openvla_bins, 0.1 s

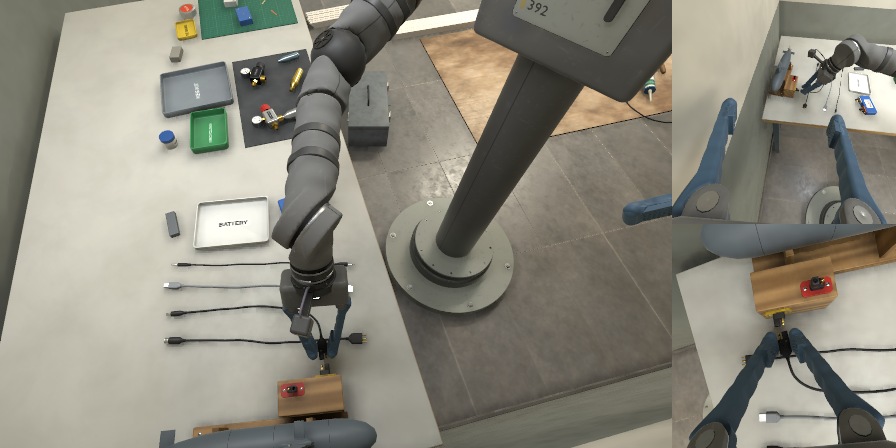R -24 211 638, 6 84 55, -100 7 -1, 16. L 337 43 357, -80 50 34, -25 -78 57, 124. Camera 713, -3 -48 -88

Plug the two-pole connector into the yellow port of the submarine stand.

128 129 127 129 128 129 0 128 128 128 128 128 128 255
